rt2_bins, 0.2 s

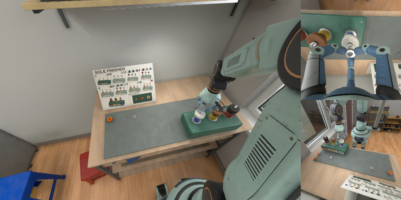R 353 -163 1017, 0 0 -100, 48 88 0, 21, tips 0 -20 132, 15 8 132, -16 9 132. Base. Camera 48 194 1534, 63 -13 -76, -21 -98 0

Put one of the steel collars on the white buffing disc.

0 127 128 122 128 128 130 243 128 128 128 128 128 128 128 128 128 128 128 128
